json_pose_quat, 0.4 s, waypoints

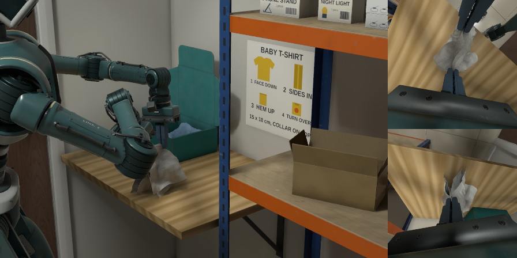R 402 47 134, 37 23 -90, -69 72 -10, 2. L 472 123 138, 1 -13 -99, -73 68 -10, 2. Base. Camera 108 -1557 754, 25 92 -31, 96 -27 -1
{"right": {"position": [0.402, 0.047, 0.134], "rotation": [0.218, -0.373, 0.901, 0.036], "gripper": 0.002}, "left": {"position": [0.472, 0.123, 0.138], "rotation": [0.021, 0.398, -0.915, 0.064], "gripper": 0.002}, "base": [0.000, 0.000, 0.000]}

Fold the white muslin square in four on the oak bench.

{"right": {"position": [0.401, 0.047, 0.143], "rotation": [0.222, -0.428, 0.875, 0.043], "gripper": 0.000}, "left": {"position": [0.461, 0.132, 0.146], "rotation": [0.011, 0.462, -0.884, 0.072]}}
